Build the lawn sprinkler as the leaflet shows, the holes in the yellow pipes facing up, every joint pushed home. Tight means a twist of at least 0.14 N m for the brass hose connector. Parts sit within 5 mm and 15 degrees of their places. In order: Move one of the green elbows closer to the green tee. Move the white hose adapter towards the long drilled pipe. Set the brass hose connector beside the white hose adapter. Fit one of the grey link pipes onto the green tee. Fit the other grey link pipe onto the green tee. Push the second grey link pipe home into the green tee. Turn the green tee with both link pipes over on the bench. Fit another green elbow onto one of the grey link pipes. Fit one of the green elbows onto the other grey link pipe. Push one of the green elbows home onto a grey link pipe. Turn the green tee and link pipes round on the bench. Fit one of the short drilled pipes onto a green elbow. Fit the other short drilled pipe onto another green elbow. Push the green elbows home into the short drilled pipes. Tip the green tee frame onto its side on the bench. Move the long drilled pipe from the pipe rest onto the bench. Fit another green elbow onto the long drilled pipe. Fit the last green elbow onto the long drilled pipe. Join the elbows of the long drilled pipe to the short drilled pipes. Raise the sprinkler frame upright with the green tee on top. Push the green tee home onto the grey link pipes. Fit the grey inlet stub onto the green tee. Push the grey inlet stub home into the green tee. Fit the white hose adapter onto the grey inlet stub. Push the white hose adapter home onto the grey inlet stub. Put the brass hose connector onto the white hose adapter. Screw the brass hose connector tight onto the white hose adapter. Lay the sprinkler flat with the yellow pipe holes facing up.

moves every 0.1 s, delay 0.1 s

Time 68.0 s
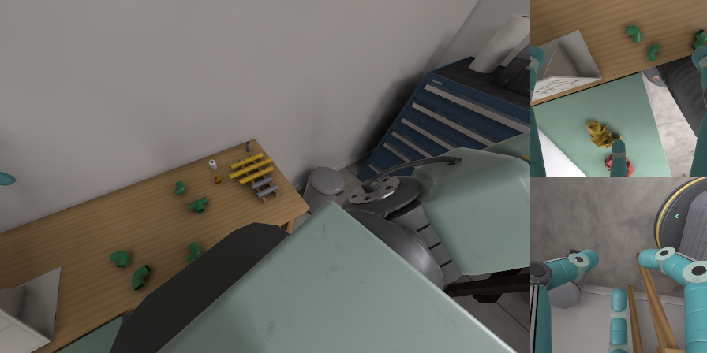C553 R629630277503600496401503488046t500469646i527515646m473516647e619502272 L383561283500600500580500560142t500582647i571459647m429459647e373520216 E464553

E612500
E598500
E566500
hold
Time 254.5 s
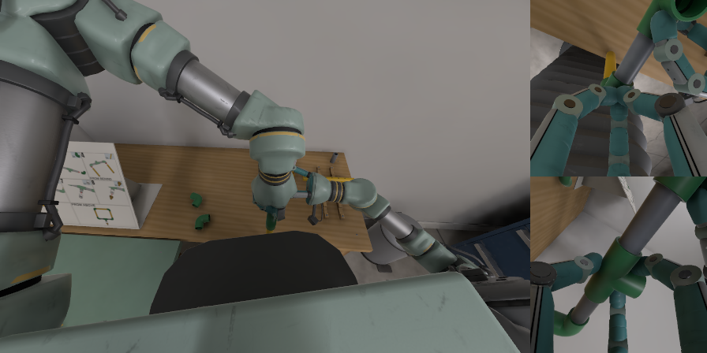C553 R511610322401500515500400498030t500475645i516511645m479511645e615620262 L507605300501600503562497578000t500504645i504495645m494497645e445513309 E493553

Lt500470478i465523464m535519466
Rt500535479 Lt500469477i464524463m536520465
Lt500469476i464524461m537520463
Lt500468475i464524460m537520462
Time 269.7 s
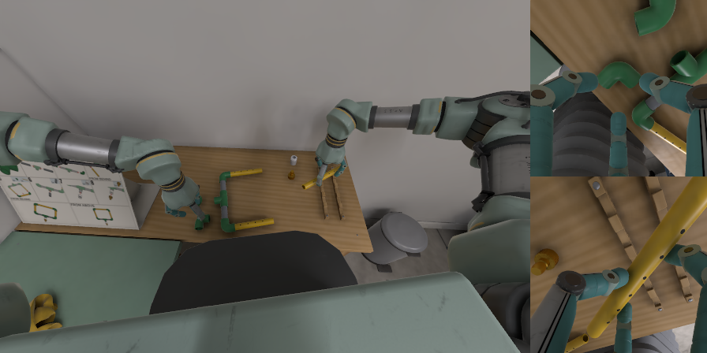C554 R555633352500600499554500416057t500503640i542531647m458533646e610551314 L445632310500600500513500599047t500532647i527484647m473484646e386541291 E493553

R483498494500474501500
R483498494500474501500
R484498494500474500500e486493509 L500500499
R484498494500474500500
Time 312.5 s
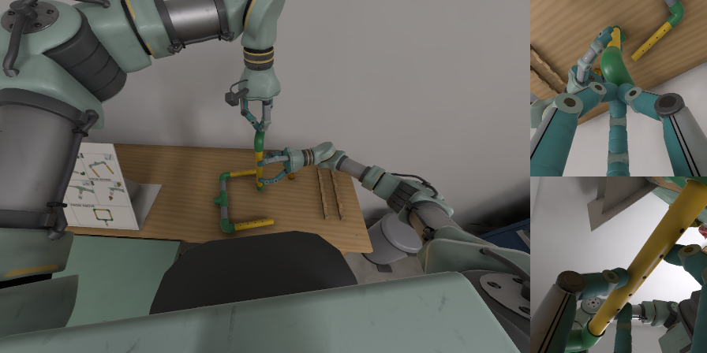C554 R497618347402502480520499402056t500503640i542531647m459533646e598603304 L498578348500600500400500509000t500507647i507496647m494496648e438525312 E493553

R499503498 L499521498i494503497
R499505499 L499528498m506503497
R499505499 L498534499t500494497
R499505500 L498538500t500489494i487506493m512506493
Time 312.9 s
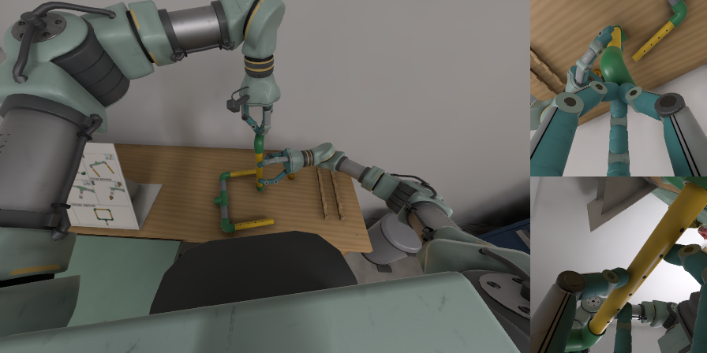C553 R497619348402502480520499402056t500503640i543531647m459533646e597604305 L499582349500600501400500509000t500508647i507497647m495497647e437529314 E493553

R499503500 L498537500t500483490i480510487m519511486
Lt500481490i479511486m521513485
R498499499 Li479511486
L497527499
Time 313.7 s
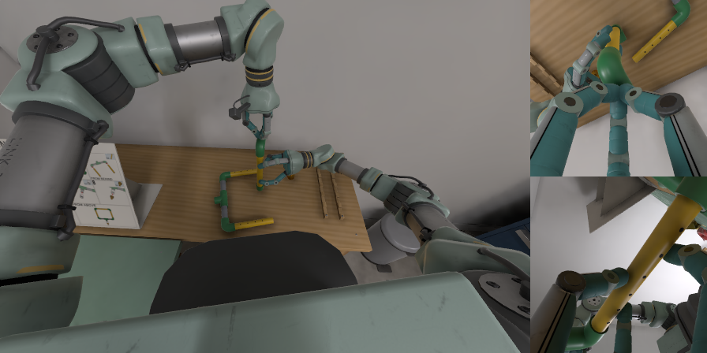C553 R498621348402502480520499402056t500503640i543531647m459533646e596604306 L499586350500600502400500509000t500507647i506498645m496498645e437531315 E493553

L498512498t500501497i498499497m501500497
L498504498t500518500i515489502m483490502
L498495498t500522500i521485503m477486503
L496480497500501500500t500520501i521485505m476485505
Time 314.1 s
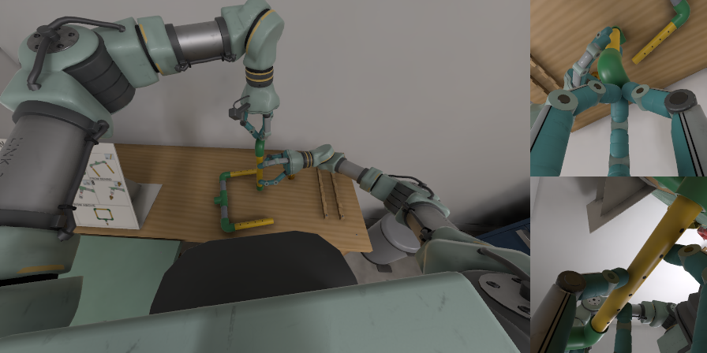C554 R497621348402501480520499402057t500503640i542531647m459533646e596604305 L498586349500600500400500509007t500517646i508497642m493497642e437531314 E493553

L491469494500502500500t500510500i518489504m477486504
L477463488500506499500i507496501m491494501
R499495498 L462467481500510499500i502499500m499499500
R499484499 L448478476499514498500
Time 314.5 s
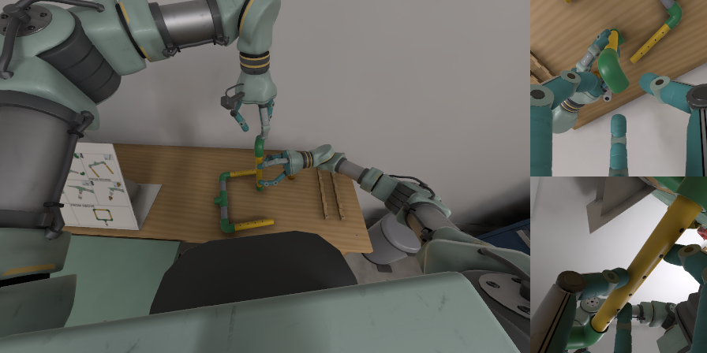C554 R497621347402502480520499402056t500503640i542531647m459533646e597604304 L493577346500600500401500514051t500532647i529483647m470482647e432524310 E493553

R499470499 L440489473499515499500
R500462499503500497500 L438502472499517499500
R502463498507499494500 L441515473499518499500m501501500
R504473497513499490500 L452532478499519498500
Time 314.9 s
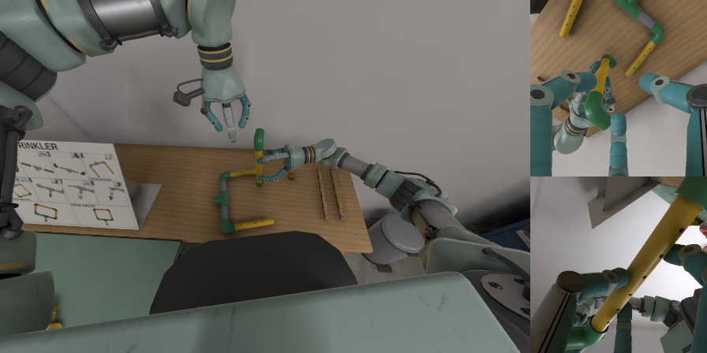C554 R498613347402503480520500402056t500503640i542531647m459533646e599601305 L478575339501600500404501528049t500532647i528484647m472483647e418522306 E493553

R505486497516498487500 L463547483499519498500
R506497496518498485500 L475558488499518498500
R506503497519497484500 L484565492499517499500
R506507497520496484500 L489567494499516499500
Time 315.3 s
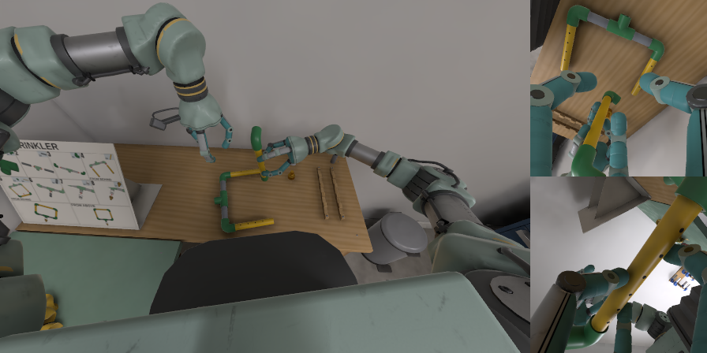C554 R499610346405522480523515404056t500503640i542531647m459533646e605591308 L466592334504600498413504549048t500532647i528484647m472484647e402534301 E493553

R506509496520495483500 L490568494500516499500
R505510496519494483500 L490568494500516498500
R505510496519494483500 L490568494500516498500
R505510496518493483500 L490567495500516498500
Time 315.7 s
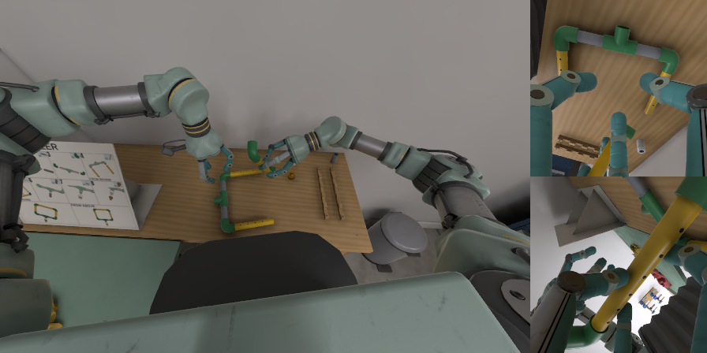C554 R501614346411543482533530410056t500503640i542531647m459533646e607583310 L463613332505600497423506563048t500532647i528484647m472484647e398547301 E493553

R505510496518492483500 L492564495500515498500
R505510496517491483500 L493556496500512499500
R505510496517490483500 L495545496501508499500
R505510496516490483500 L497529497
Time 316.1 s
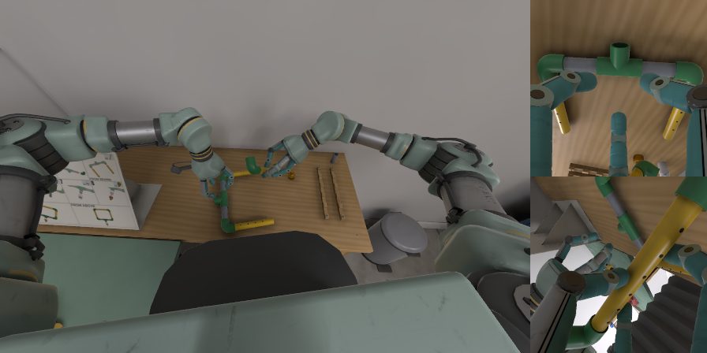C554 R503618345422561484547539421056t500503640i542531647m459533646e606576313 L461632331506600496433507574048t500532647i528484647m472484647e397559300 E493553

R505510496516489483500
R505511496515489483500 L500505499500501500500
R505511496515488482500 L500500499
R505511497514488482500e484475515
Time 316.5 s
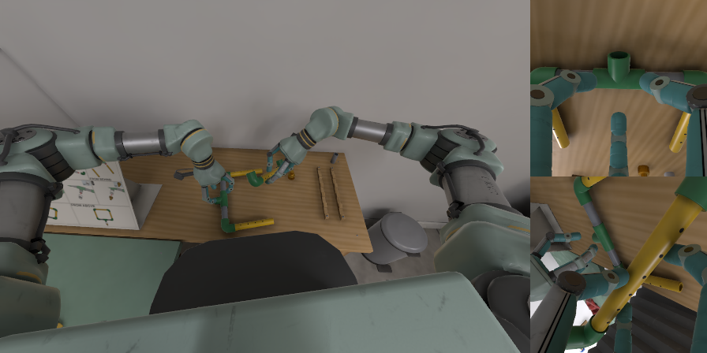C554 R505622344436576488563542434056t500503640i542531647m459533646e604570316 L460636331506600496434507575048t500532647i528484647m472484647e397561300 E493553

R504510497513487482500e482477515
R504510496513487482500e480477515
R504510496512486482500
R505511496511486481500
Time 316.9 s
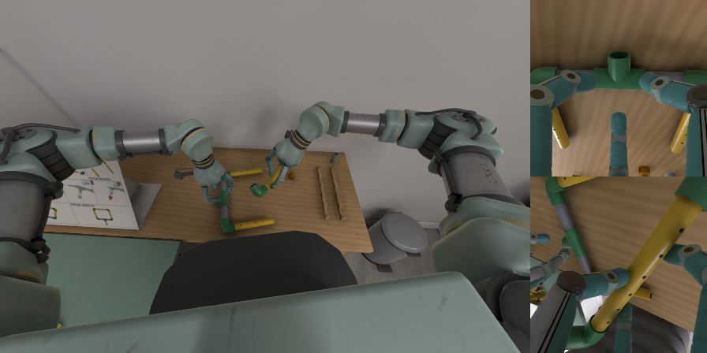C554 R507625344451587491577538448056t500503640i542531647m459533646e600564319 L460636331506600496434507575048t500532647i528484647m472484647e397561300 E493553

R505511496510485481500
R505511496510485481500
R504511497509485481500
R504511497508485481500
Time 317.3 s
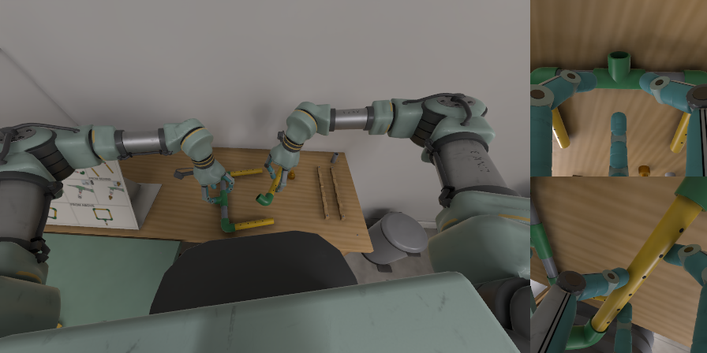C554 R509629343471596495590526465056t500503640i542531647m459533646e593557324 L460636331506600496434507575048t500532647i528484647m472484647e397561300 E493553

R504511496507485481500
R505511496507484481500
R505511496506484480500
R505512496505484480500
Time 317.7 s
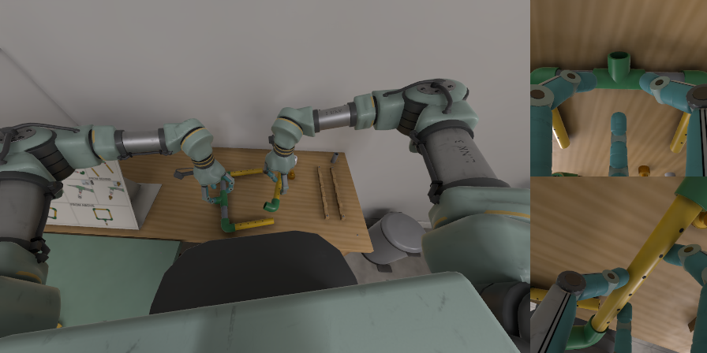C554 R511634342494600501599506485056t500503640i542531647m459533646e580551328 L460636331506600496434507575048t500532647i528484647m472484647e397561300 E493553

R505512497504484480500
R505512496503484480500
R505512496502484480500
R504512496502485480500
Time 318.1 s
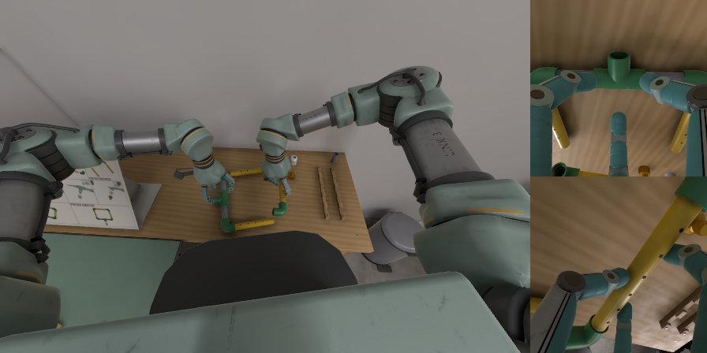C554 R514638341515599505599485502056t500503640i542531647m459533646e567548330 L461636331506600496434507575048t500532647i528484647m472484647e397561300 E493553

R503513496501486481500
R500514497500489484500
R498515497500491488500
R495517497500495492500
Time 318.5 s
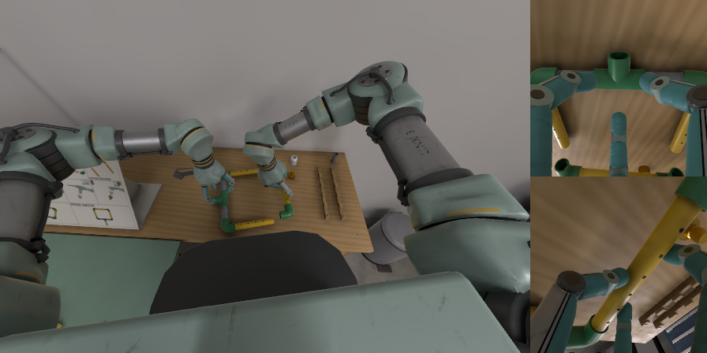C554 R515642341530595509594469514056t500503640i542531647m459533646e557547331 L461636331506600496434507575048t500532647i528484647m472484647e397561300 E493553

R494517496
R495512497
R497506498
hold
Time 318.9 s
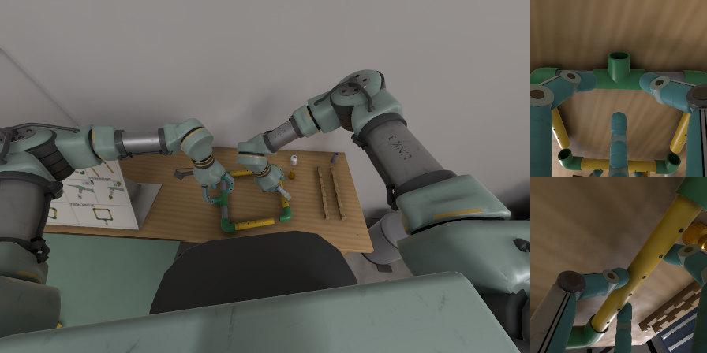C554 R513647340535593510592464517056t500503640i542531647m459533646e550551331 L461636331506600496434507575048t500532647i528484647m472484647e397561300 E493553

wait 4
R502499499
L502499500
hold
hold
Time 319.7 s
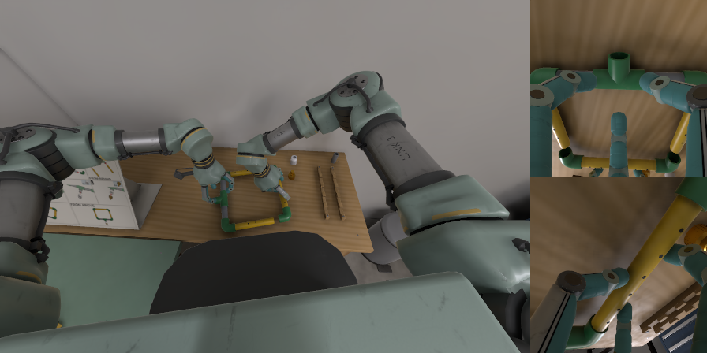C554 R513648340535593510592464517056t500503640i542531647m459533646e549551331 L461636331506600496434507575048t500532647i528484647m472484647e397561300 E493553

hold
hold
L501509498
L502519498
L502526497
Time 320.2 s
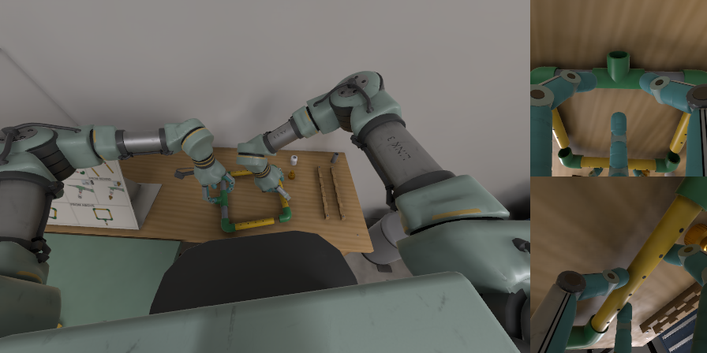C554 R513648340535593510592464517056t500503640i542531647m459533646e549551331 L461636331506600496434507575048t500532647i528484647m472484647e398561300 E493553

L502525498
L502523498
L502521498
L502514498
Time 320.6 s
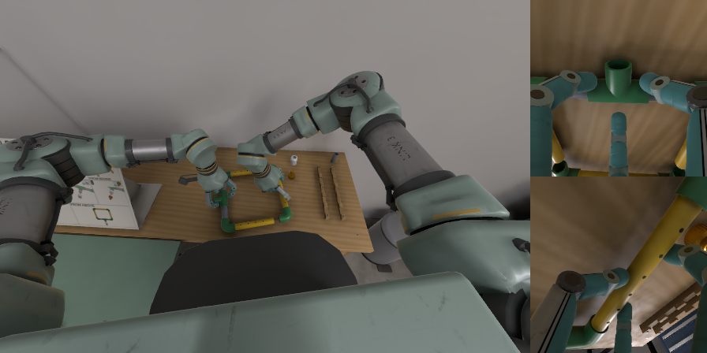C554 R513648340535593510592464517056t500503640i542531647m459533646e549551331 L461645331506600496434507575048t500532647i528484647m472484647e399567300 E493553

L501508498
hold
hold
hold
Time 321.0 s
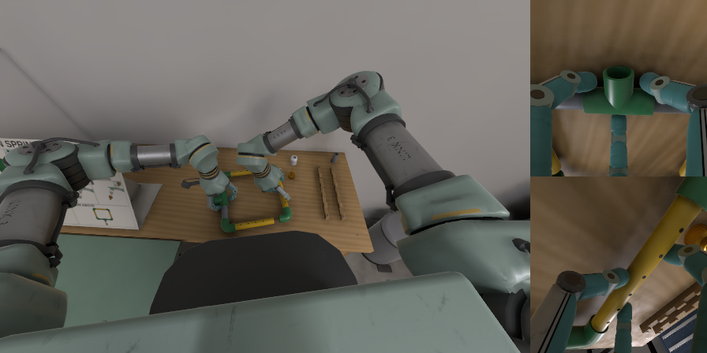C554 R513648340535593510592464517056t500503640i542531647m459533646e549551331 L462648330506600496434507575048t500532647i528484647m472484647e399569300 E493553

hold
Lt500495500i495503500m505502500
hold
L501498499t500495500i495503500m505503500
Lt500495500i495503500m504503500
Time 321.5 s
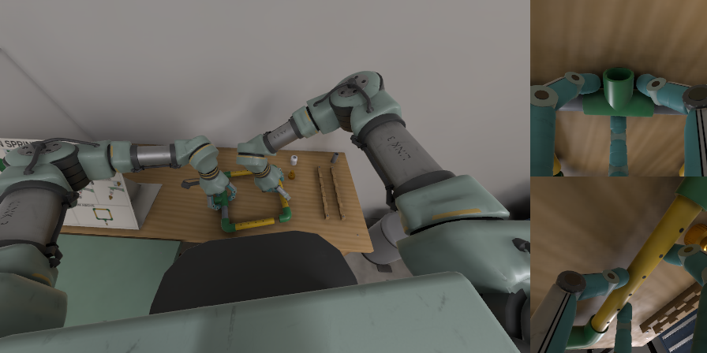C554 R513648340535593510592464517056t500503640i542531647m459533646e549551331 L461648330506600496434507575040t500528647i525486647m476486647e399569300 E493553

Lt500495500i495503500m500501500
Lt500494500i499500500
Lt500494499
Lt500493497i489506495m512507495
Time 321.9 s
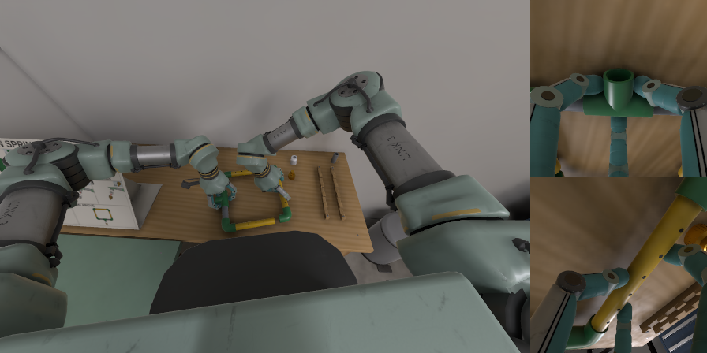C554 R513648340535593510592464517056t500503640i542531647m459533646e549551331 L462648330506600496434507575036t500523647i522487647m475485647e399569300 E493553

Lt500480490i472516484m530517484
Lt500469481i461523469m542524468
R501499499 Lt500473484i466519475m537521474
R500500499 Lt500476487i469516480m533519478
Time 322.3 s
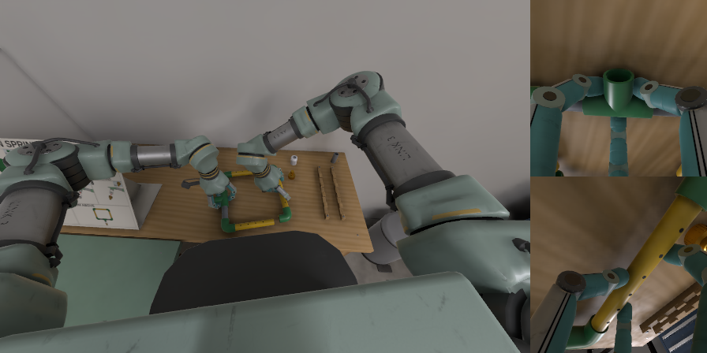C554 R513648340535593510592464517056t500503640i542531647m459533646e549551331 L462648330506600496434507575030t500521646i519490646m478487646e399569300 E493553

R499501498
R498502498 Li469516479
R497502498 L501499499
R497502498 L501501499
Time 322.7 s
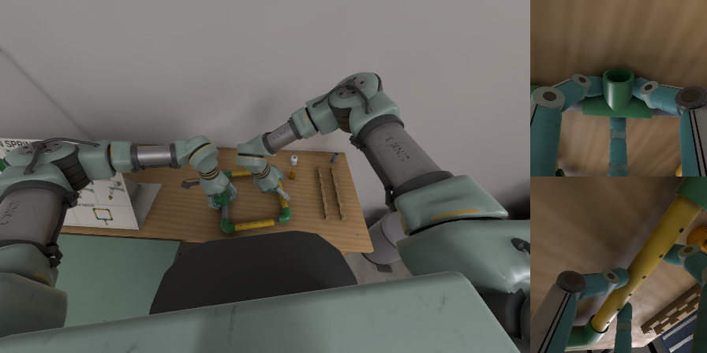C554 R512648340535593510592464517056t500503640i542531647m459533646e549552331 L462648330506600496434507575030t500521646i519489646m478487647e399569300 E493553

R497502498 L501502499
R497502498 L500503499
hold
R499500499500500501500 Lt500474485i465517475m536522474
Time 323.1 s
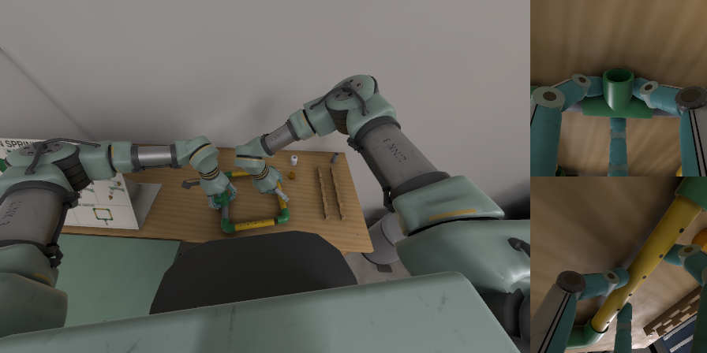C554 R511649340535593510592464517056t500503640i542531647m459533646e548553331 L462649331506600496434507575030t500521646i519489646m478486646e399569300 E493553

Lt500471482i462519471m539524469
Lt500468479i459521466m542526464
hold
hold
R499499498501501499500 Lt500469480m541526465
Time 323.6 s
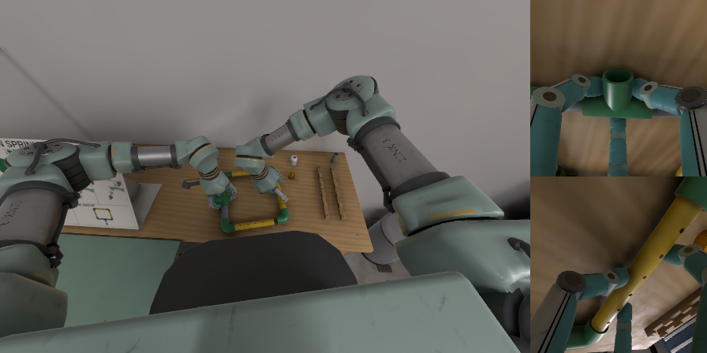C554 R511650340534594510592465517057t500503640i542531647m459533646e548553331 L462649331506600496434507575029t500520645i519489646m478487646e399570300 E493553

R498499497501502499500
R496499496501502498500
R496499496500502498500
R497499496
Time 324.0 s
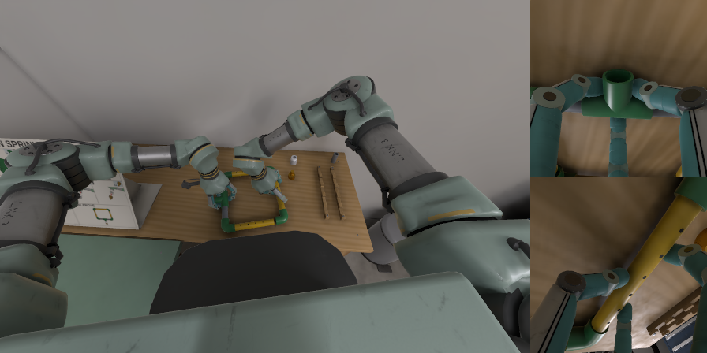C554 R510650339536593510592463515057t500503640i542531647m459533646e546553331 L462649331506600496435507575029t500520645i519489646m478487646e399570300 E493553

R499499497500501499500 Li459520466
hold
hold
hold
hold
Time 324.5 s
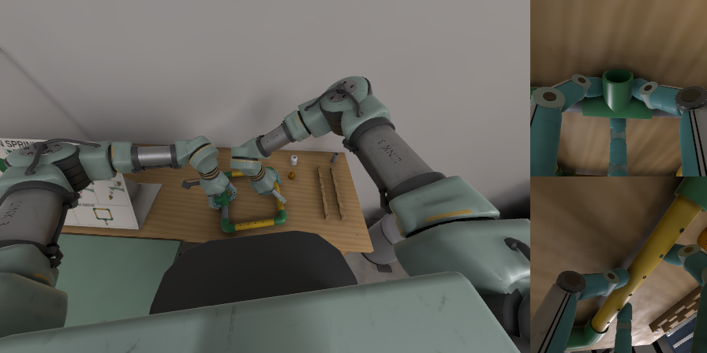C554 R509650339537593509592462514057t500503640i542531647m459533646e545554331 L462649331506600496435507575029t500520645i519489646m478487646e399570300 E493553

R500499499
R498500499
R497500498
R495500498 Li458519466
R495499498
R494499498 L501502499
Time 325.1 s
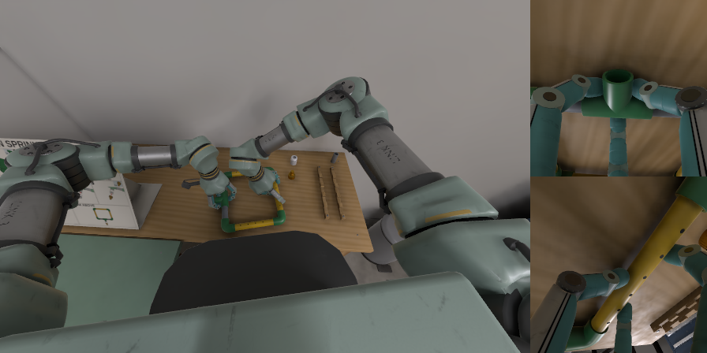C554 R508650338537593509592462514057t500503640i542532647m459533646e544554330 L461649331506600496435507575029t500520645i519489646m478486646e399570300 E493553

R493499498
hold
hold
Rt500504495i500484499m499484501
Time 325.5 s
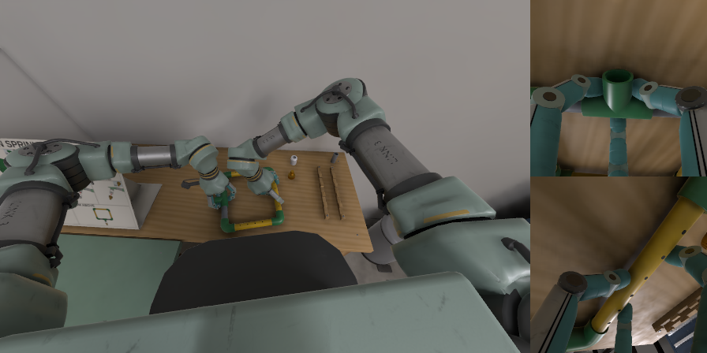C554 R507650338537593509592462513059t500505640i542533647m458534646e543554330 L461649331506600496434507575029t500520645i519489646m478487646e399569300 E493553

Rt500505493i499479498m501479501
Rt500507489i496477497m505477500
Rt500513485i494476497m508475499
Rt500511491i492485498m510483499
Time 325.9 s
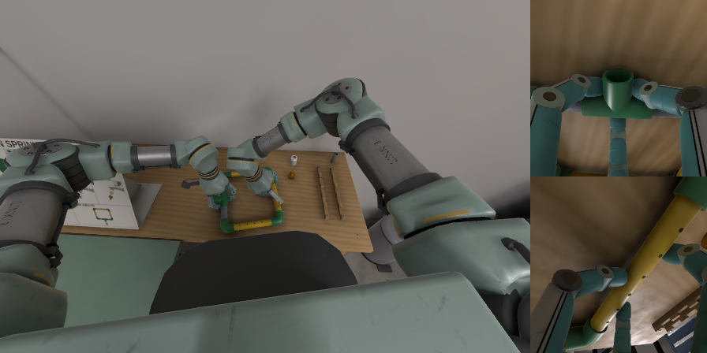C554 R507650338537592509591462514054t500501638i542530647m458531647e543554330 L461649331506600496434507575029t500520645i519489646m478487646e399569300 E493553

Rt500503500i498495500m502495500
Rt500498504i501501500m498501500
Rt500496504i503501500m496501500 Lt500470481i458518467
Rt500494503i504500500m496500500
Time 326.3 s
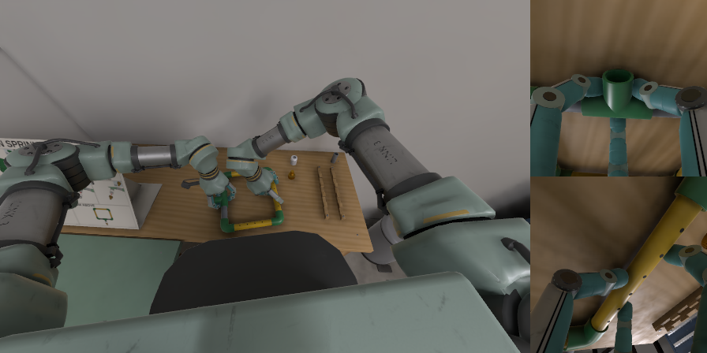C554 R507650338537592509592462514057t500501639i543533647m458534647e542554330 L461649331506600496434507575029t500520645i519489646m478486646e399569300 E493553

Rt500494501i505500500m495500500
Rt500478503i513503500m487503499
Rt500467504i522507499m476505498
Rt500463505i523507498m474505497
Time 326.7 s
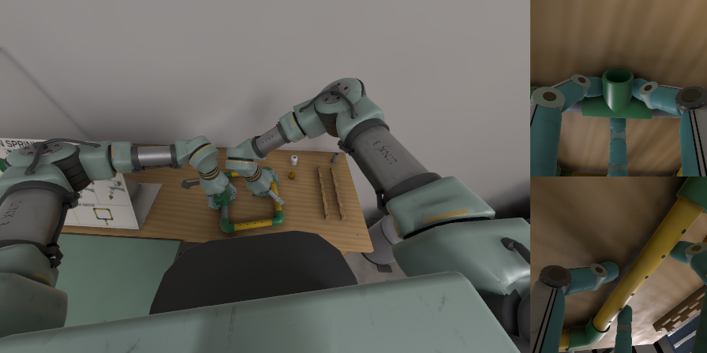C554 R506650338537593510592462514077t500488641i552536647m449538647e542554330 L461649331506600496435507575029t500520645i519489646m478486646e399569300 E493553

Rt500457504i511501499m482502497
Rt500455503i499496500m499498500
R500503499499499502500t500454502i492494501m508496501
R500504499499499505500t500454502i492495501m510495502
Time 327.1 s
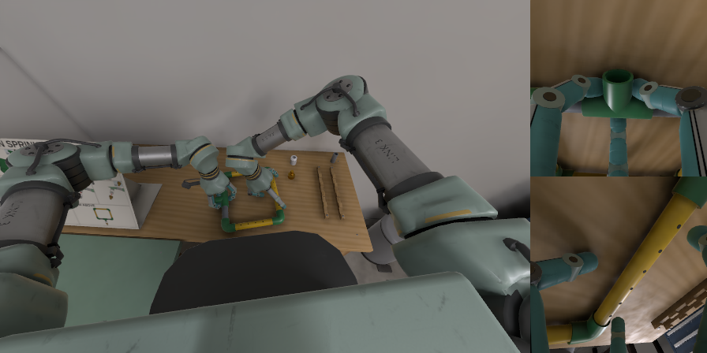C553 R506648339536593510592463514108t500465641i564537646m433539646e543553331 L461649331506600496435507575029t500520645i519489646m478487646e399570301 E493553

R501504499498499510500t500455501i493496501m508496501
R501504499498500514500t500455499i494496500m507496500
R503504498497500518500t500457497i494496500m506496500
R503504498496500521500i494496500m506496500 Lt499470482i458517467
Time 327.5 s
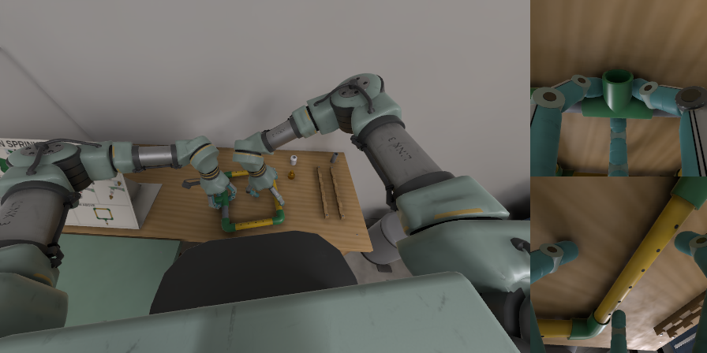C553 R506647339522597507596478515114t500437644i556532647m442534646e553553332 L461649331506600496435507575029t500520645i519489646m478487646e399570301 E493553

R504503498496500523500t500478497i494497500m506496500
R502499499497500522500t500512504i494495500m505494501
R499498498498500517500t500528506i493494500m505492501
R495499498t500528505i493493501m505491502
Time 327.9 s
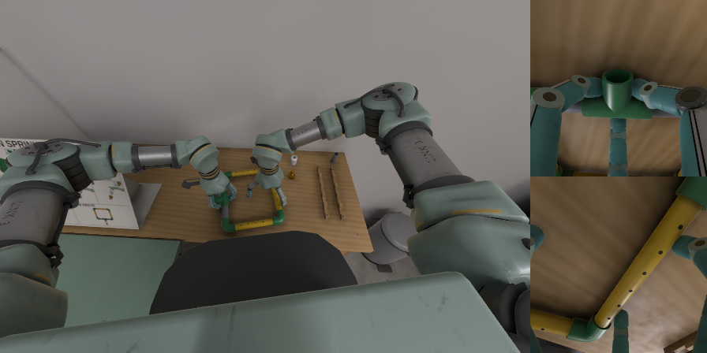C554 R507647338500600504599500516116t500431645i553533646m444536645e569557331 L461649331506600496435507575029t500520645i519489646m478487646e399570301 E493553

R490500497t500517501i493492501m506490502
R488501497i493491501m506489502
R486501496t500503500i492490501m507488502
R486501496500500502500t500501500i492488501m508487502
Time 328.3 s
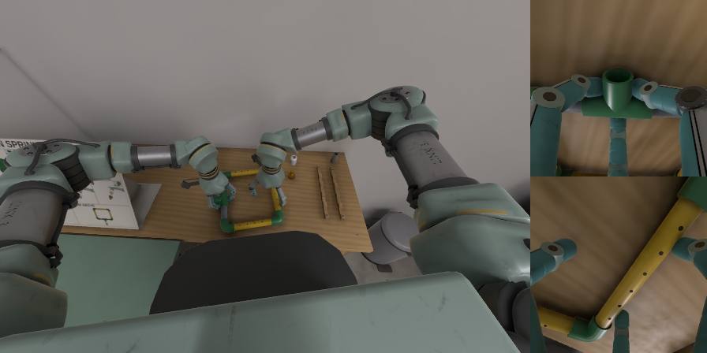C554 R505647338497600503599502515106t500447646i552535646m444538646e570557330 L461649331505600496434507575029t500521645i519489646m478487646e399570300 E493553

R487501496i491487501m508486502 Lm541526464
R487501497i490486501m509484502
Ri489485501m509480502
R490502497i489483501m509478502
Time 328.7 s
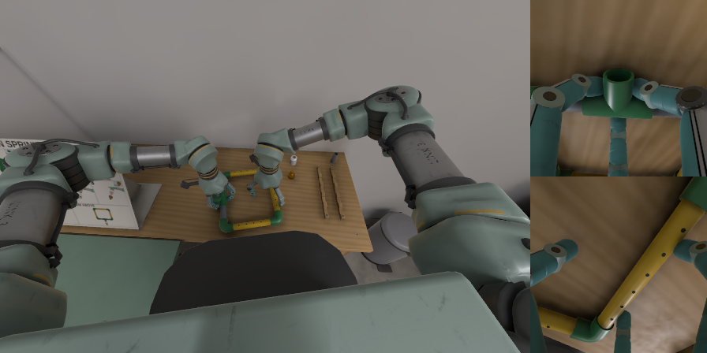C554 R504646338498600503599502515107t500448647i551537646m444540645e568557331 L460649331505600496434507575029t500521645i519490646m479487646e398569300 E493553

R496501498i490479501m510477502 Lt500468479i460522466m541524467
R501501498i489478501m510475501
R506501499i489477500m511475501
R509502500i489479500m512476501
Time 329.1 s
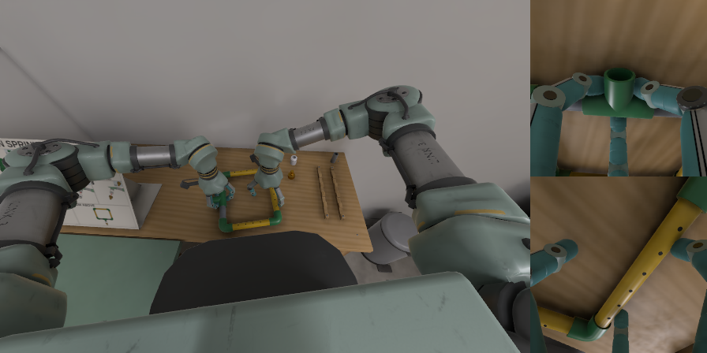C554 R505646338498600503599502515102t500448647i551531646m444533646e570557331 L460649331505600496433506574029t500522645i520491645m479488646e399569300 E493553

R509502500i489481499m512479500
R509501500
R508496500m510485500
R508489500m508487500
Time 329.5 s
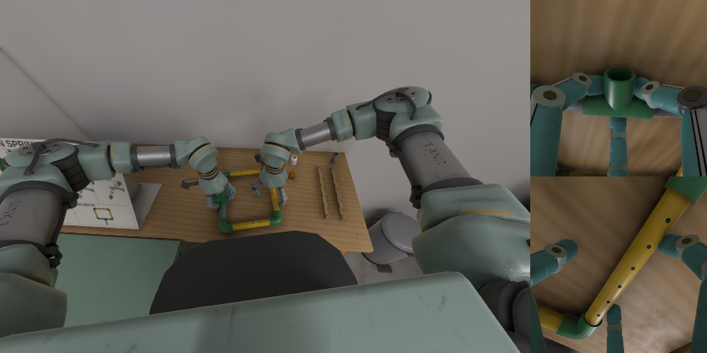C554 R509647339497600503599503515089t500448647i546520646m449521647e574557330 L460649331505600496433506574029t500522645i520491645m479487646e399569300 E493553

R507477501i495492500m505491500
R505466500i499495500m503495500
R505460500i502504501m500499500
R505461499i504512501m496510500
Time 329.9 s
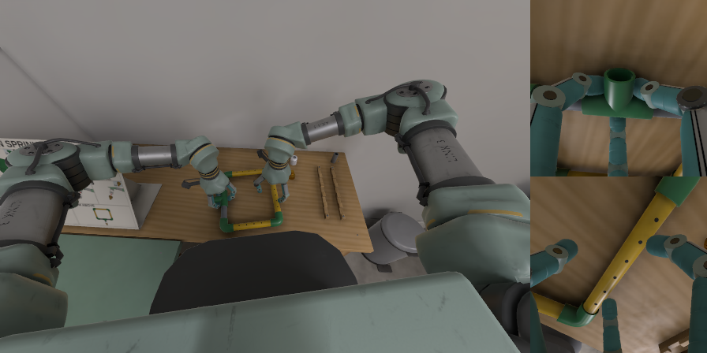C554 R510640339495600503599504516081t500448647i542513646m453514647e576554329 L461649331506600496434507575029t500522645i520491645m479487646e399569300 E493553

R504471499i503511500m496512500
Rm499511499
Rm503505499
Ri500501500m505501500
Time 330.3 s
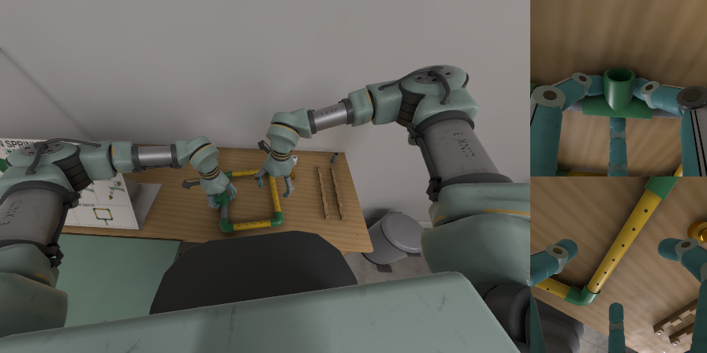C554 R511632339495600503599504516090t500448647i545525647m451526647e579547328 L461649331506600496434507575029t500522645i520491645m479487646e399569301 E493553

Ri500501500
Rm502499500
R502497500t500504500i496498500m503498500
R510488501t500505500m504498500
R521478502t500505500i496498500m504498500 Li459520466m540525466
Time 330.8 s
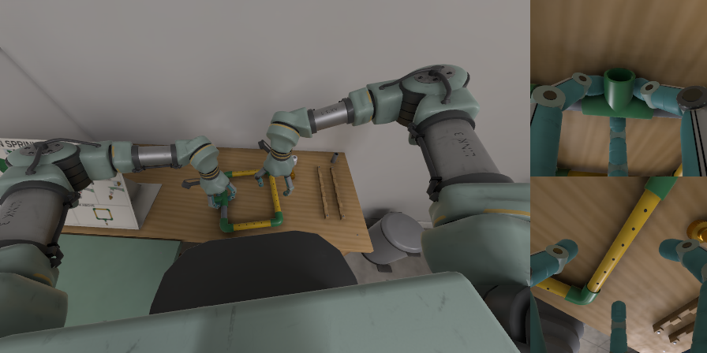C554 R512632339495600503599504516087t500449647i544525647m455526647e579547328 L461649331506600496434507575029t500522645i520491645m479487646e399569300 E493553

R531468503t500505500i496498500m504498500
R537463503t500505500i496498500m504497500
R539460504t500505500i496498500m504497500
R538459503t500505500i496497500m504497500
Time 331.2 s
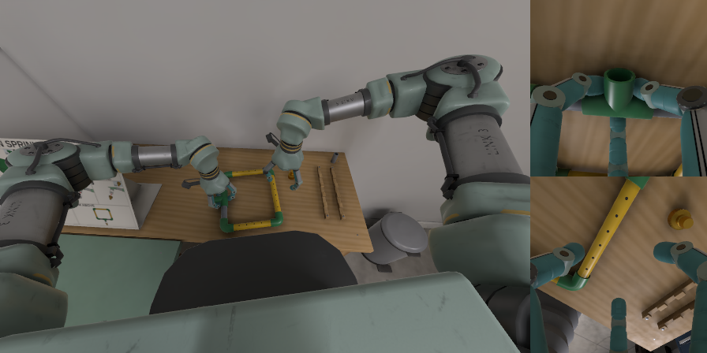C554 R521622340495600503599504516074t500456647i539522647m461523647e590539324 L461649331506600496434507575029t500522645i520491645m479487646e399569300 E493553

R532463503t500505500i496497500m505498500
R524468502t500505500i496497500m505498500 L500500499
R519472501t500505500i495498500m505498500 L499489505
R516474501t500505500i495498500m504497500 L498476513
